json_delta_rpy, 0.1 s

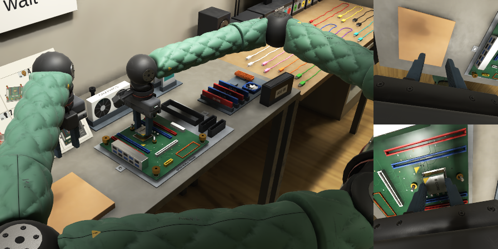R 789 24 46, 0 0 -100, 100 -6 1, 37. L 758 337 175, 0 0 -100, -6 -100 1, 42. Camera 50 830 823, 48 -67 -57, -80 -60 3

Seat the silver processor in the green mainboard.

{"right": {"position": {"x": 0.0, "y": 0.0, "z": -2.0}, "grip": 0.00}}
